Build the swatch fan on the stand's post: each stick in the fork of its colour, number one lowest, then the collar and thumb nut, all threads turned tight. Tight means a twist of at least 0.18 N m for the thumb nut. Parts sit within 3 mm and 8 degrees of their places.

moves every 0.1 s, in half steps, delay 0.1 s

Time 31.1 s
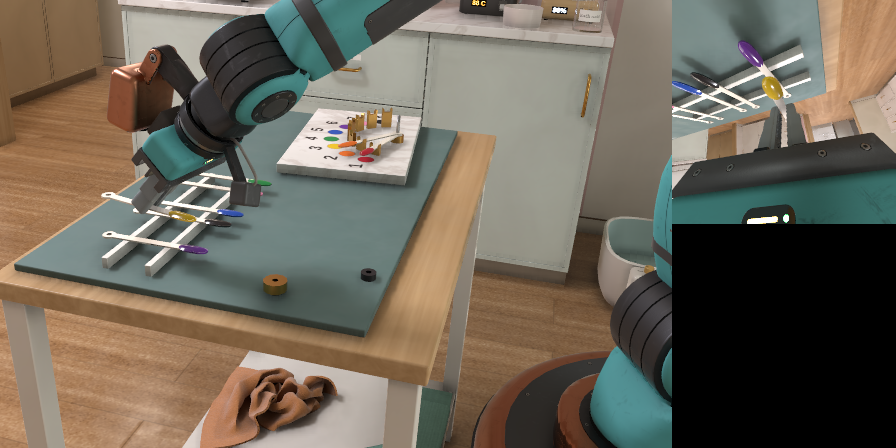C525 R450580445444575535447500415009

R541474562502548501500
R546484566502548501500
R549492571502548501500
R550496573500548500500
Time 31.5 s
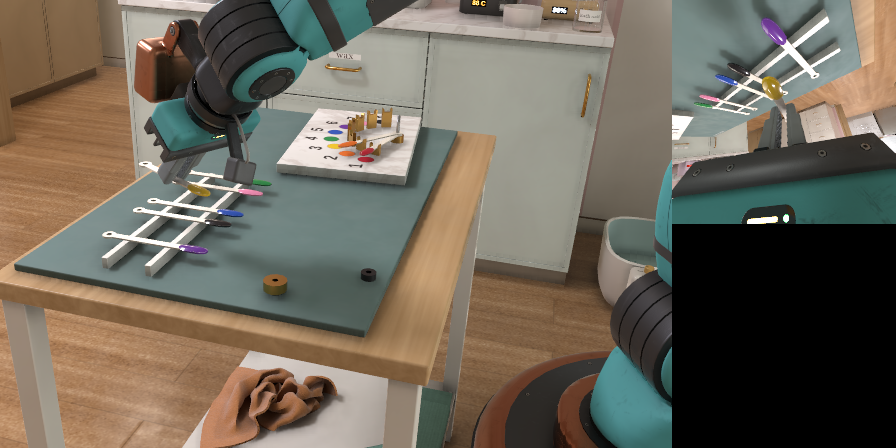C525 R457576455456575549425500434009

R551498576500548500500
R552498574501548498500
R553498572501548498500
R553500572501548498500
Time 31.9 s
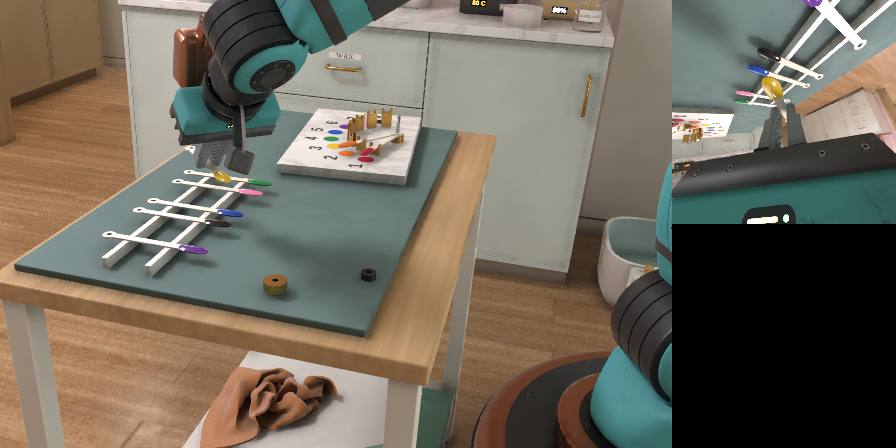C525 R466576468472575559410500457009

R553500572500548500500
R553500572502548501500
R551498570503548499500
R551498570501548498500
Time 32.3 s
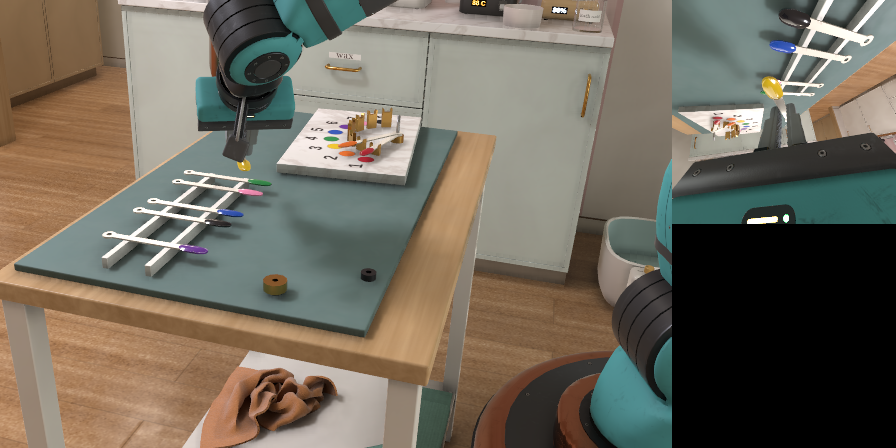C525 R474576480489575565401499484009

R551498570501548498500
R553498570500548500500
R554498568500548500500
R552498568500548500500
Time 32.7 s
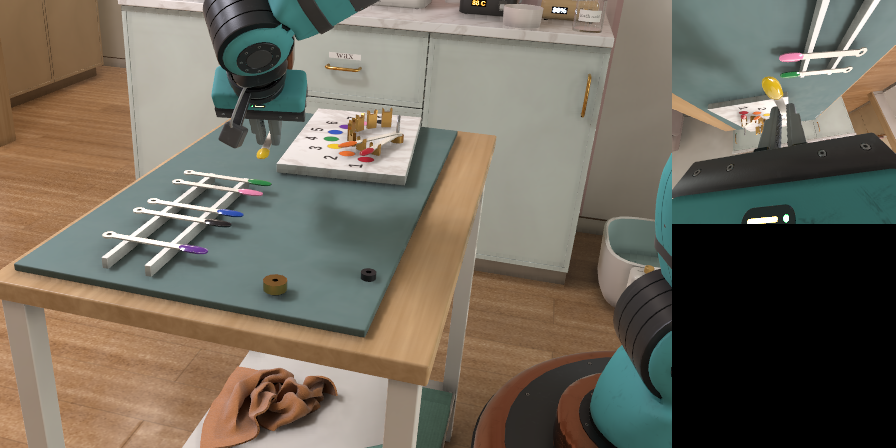C525 R483576491508575565401500512009

R552498568501548498500
R550498567501548498500
R551498565501546498500
R551498563500546500500
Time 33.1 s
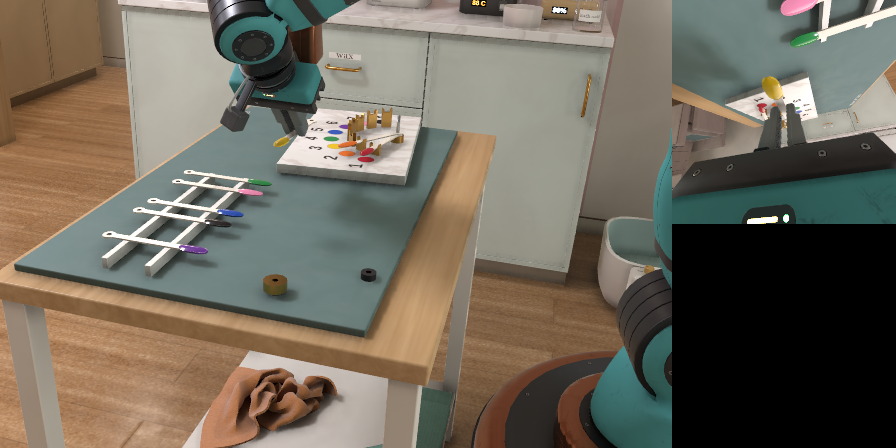C525 R492576503526575560408500540009

R551498563503548499500
R551498563501548498500
R550498563501548498500
R550498563500548500500
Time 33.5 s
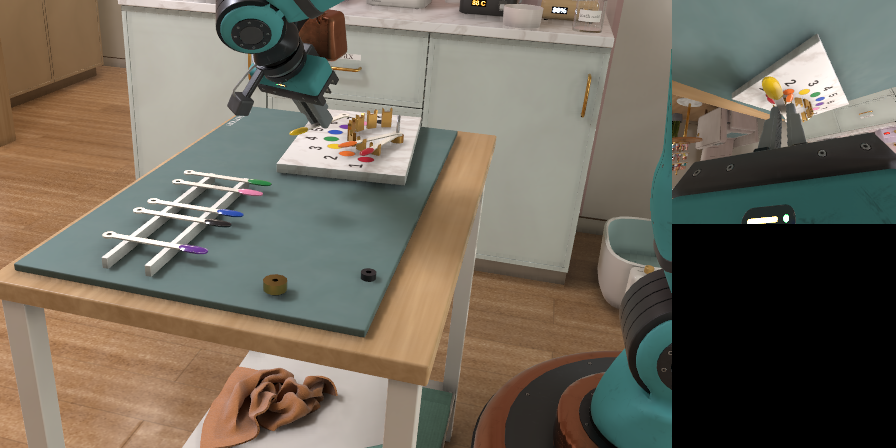C525 R501576514542575550423500564009

R550496561502548501500
R550498561500546500500
R548502562501546498500
R547506559501544498500
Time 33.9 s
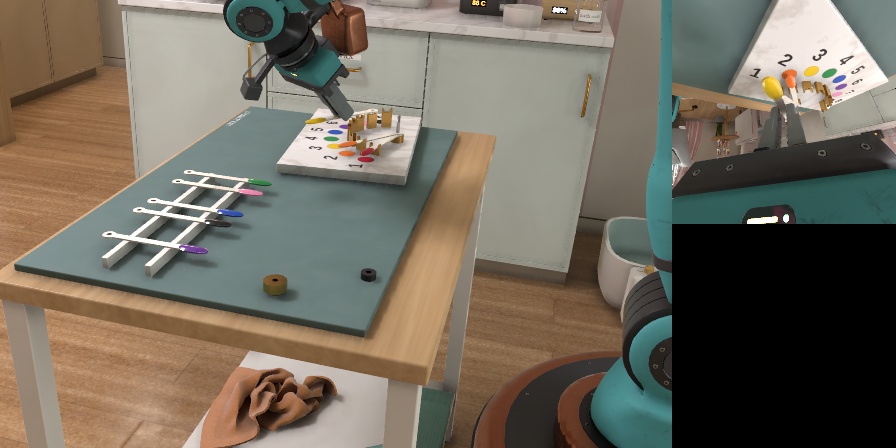C525 R509576524554575537444500583009

R541512551501540498500
R533514539500530500500
R519512524500518500500
hold
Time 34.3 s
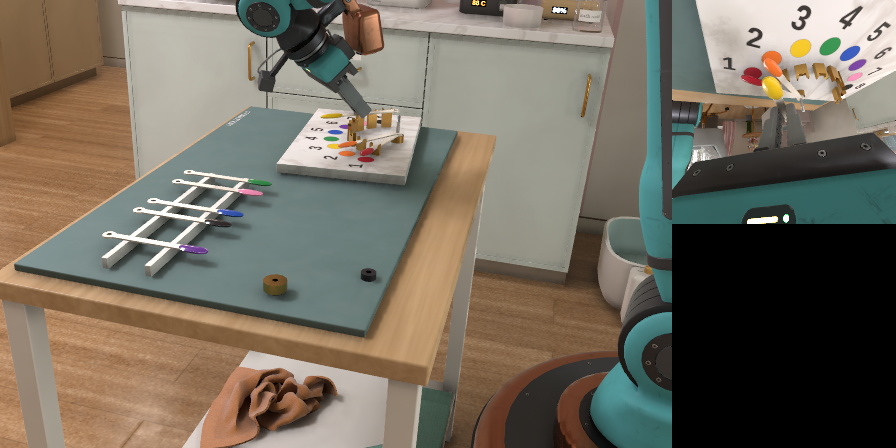C525 R516579533562575523464501593009

R504500501
hold
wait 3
R501496496
hold
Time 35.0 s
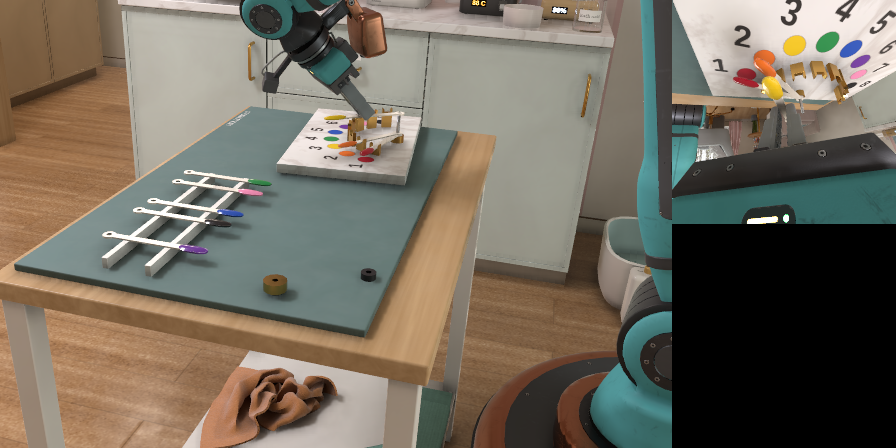C525 R516579534562575522465501594009

hold
R501498498
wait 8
R502500513
R502502529
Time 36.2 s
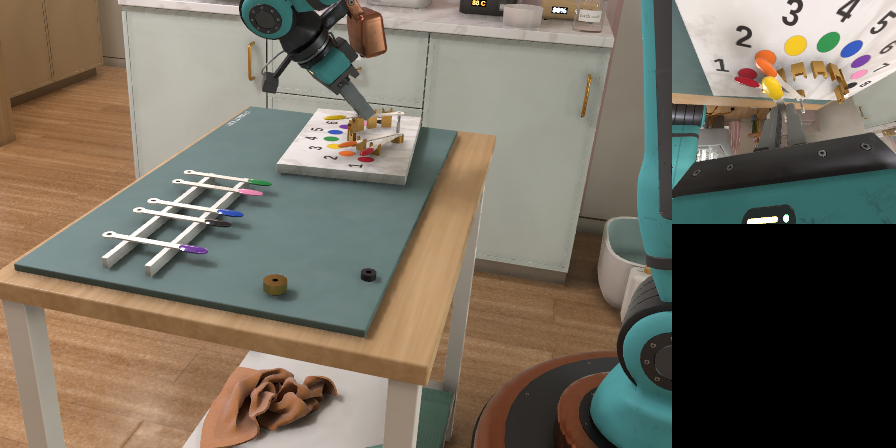C525 R516579533562575522465501594009

R503504544500502500500
R505504544
R504506531
R503508516
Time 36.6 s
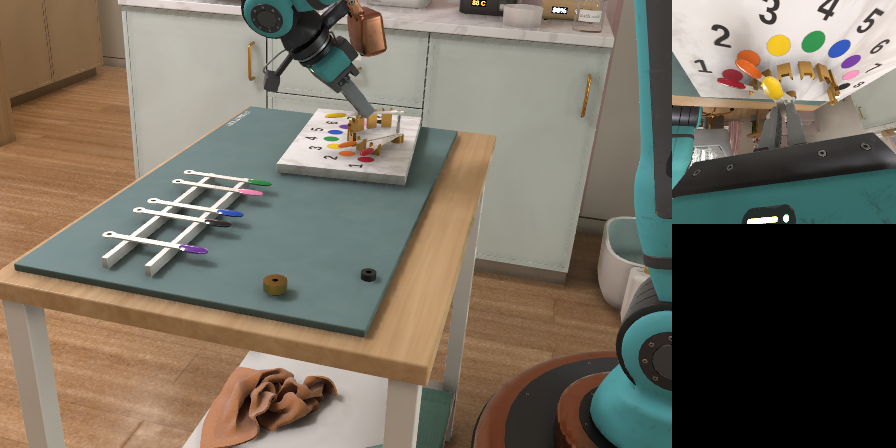C525 R517580540562575522466501594009

R501510503
R503514499
R501520498
R501524498
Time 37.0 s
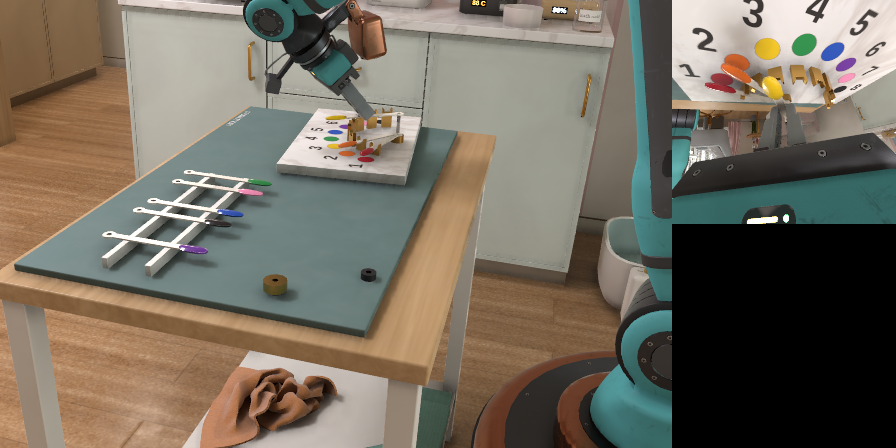C525 R517582541562575522466501594009

R501528498
R501528498
R501524498
R501516498
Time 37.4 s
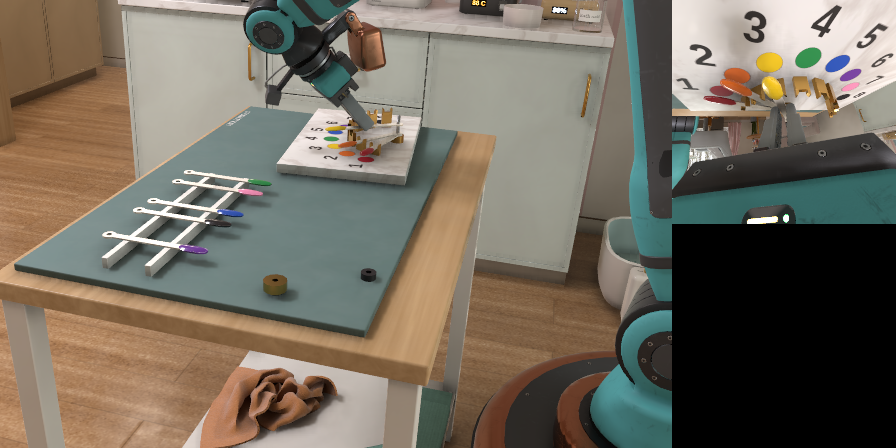C525 R517587541562575522466501594009

R503508499
hold
hold
hold
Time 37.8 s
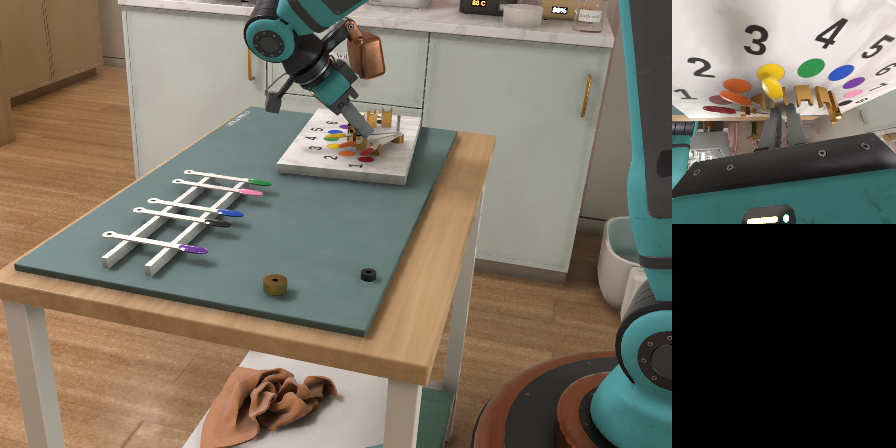C525 R517589541562575522466501594009

R501498498502500501504
hold
hold
hold
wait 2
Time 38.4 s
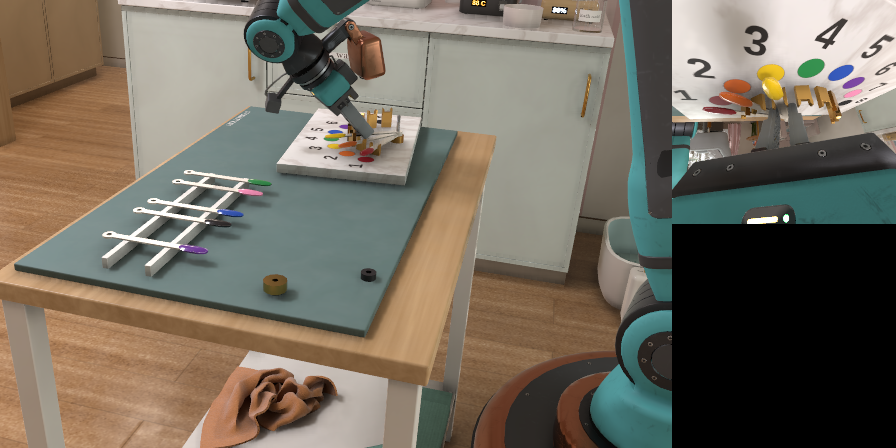C525 R517589541562575522466500594013

R500478500500494500500
R500462500500488500500
R498452499500476500500
R494458498499466502506
R489466494499456502500
